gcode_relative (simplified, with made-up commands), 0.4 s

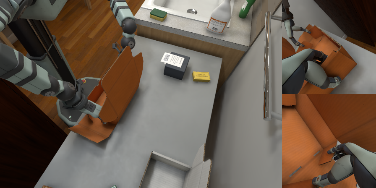R 360 -416 70, -8 3 -100, 98 -16 -9, 70, tips 13 -2 104, 18 80 105, 3 80 105, -11 79 102. L 403 -172 35, -1 0 -100, 34 94 0, 44, tips 12 -13 104, 18 -69 105, 4 -69 104, -10 -67 102. Base. Camera 593 -722 773, -7 53 -84, 99 13 0

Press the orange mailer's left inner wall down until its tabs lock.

T1 G91 G1 X0.0 Y0.0 Z0.0 A0.0 B0.0 C0.0 S60.0
T1 M100 (thumb) -0.7 2.0 0.3
T1 M100 (index) 0.0 -13.1 -0.2
T1 M100 (middle) 0.2 -0.9 0.3
T2 G91 G1 X0.0 Y0.0 Z0.0 A0.0 B0.0 C0.0 S28.8
T2 M100 (index) 1.2 0.8 -0.1
